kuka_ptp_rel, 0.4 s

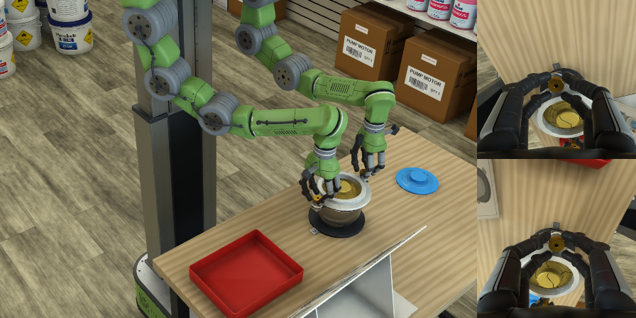R joints -29 15 36 56 128 136 -34, 520 42 981, 0 0 -100, -98 -19 0, 15, tips 18 -16 147, 18 16 147, -18 16 147, -18 -16 146. L joints 5 -7 63 49 130 134 -72, 524 238 983, 0 0 -100, 95 -30 0, 15, tips 18 15 147, 18 -16 146, -18 -16 147, -18 16 147. Torso joints 833. Base. Camera 1319 -942 2049, -60 52 -60, 64 77 2

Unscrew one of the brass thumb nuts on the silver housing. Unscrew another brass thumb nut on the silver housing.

R: PTP_REL {A1 -0.03, A2 1.65, A3 -4.10, A4 2.62, A5 -0.41, A6 0.63, A7 22.51}
R: GRIP(15.5)
L: PTP_REL {A1 0.02, A2 -1.75, A3 4.23, A4 -4.69, A5 2.93, A6 -4.39, A7 -34.45}
L: GRIP(15.5)
